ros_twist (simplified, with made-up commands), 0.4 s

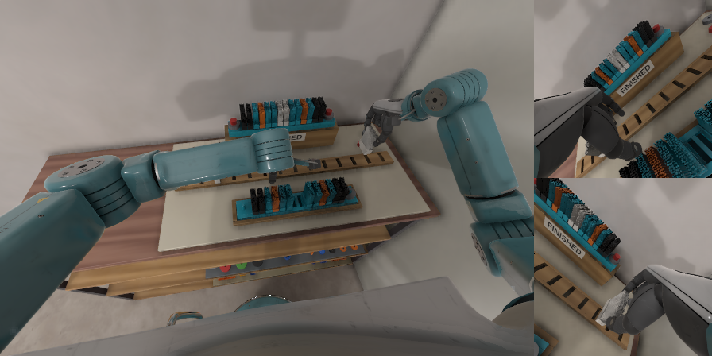R 516 -373 961, 0 0 -100, 100 0 0, 29, tips 15 16 124, 15 76 125, 6 45 63. L 475 -71 913, 2 0 -100, -100 -1 -2, 39, tips 15 -10 124, 15 -84 125, 6 -44 74. Base. Camera 133 -11 1370, 56 -9 -82, -15 -99 0

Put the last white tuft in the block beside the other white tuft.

right_twist: {linear: {x: -0.099, y: 0.208, z: 0.000}, angular: {x: 0.00, y: 0.00, z: 0.00}}
right_gripper: {position: 0.014}
right_thumb: {thumb_x: 0.000, thumb_y: 0.000, thumb_z: 0.000}
right_index: {index_x: 0.000, index_y: 0.000, index_z: 0.000}
right_middle: {middle_x: 0.000, middle_y: 0.000, middle_z: 0.000}
left_twist: {linear: {x: 0.066, y: 0.151, z: 0.002}, angular: {x: 0.00, y: 0.02, z: 0.00}}
left_gripper: {position: 0.039}
left_thumb: {thumb_x: 0.000, thumb_y: 0.000, thumb_z: 0.000}
left_index: {index_x: 0.000, index_y: 0.000, index_z: 0.000}
left_middle: {middle_x: 0.000, middle_y: 0.000, middle_z: 0.000}
cmd_vel: {linear: {x: 0.000, y: 0.000}, angular: {z: 0.000}}
